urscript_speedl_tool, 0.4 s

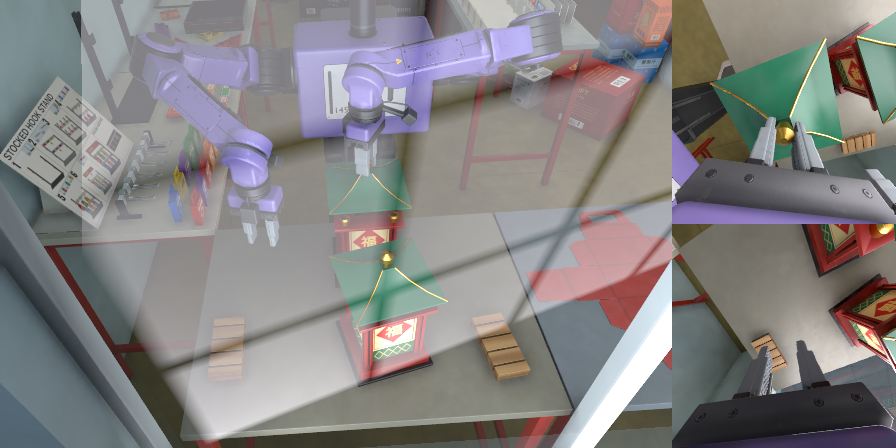R -176 720 718, 0 100 0, 98 0 -21, 36. L 40 661 868, 0 100 0, -43 0 -90, 25. Base. Camera 971, -3 69 72, 100 4 0

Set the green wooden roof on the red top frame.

speedl(in_tool([0.000, 0.000, 0.000, 0.00, 0.00, 0.00]), a=5) # right
rq_move(158) # right
speedl(in_tool([0.000, 0.000, 0.016, 0.00, 0.00, 0.00]), a=5) # left
rq_move(214) # left
set_base([0.000, 0.000, 0.000])
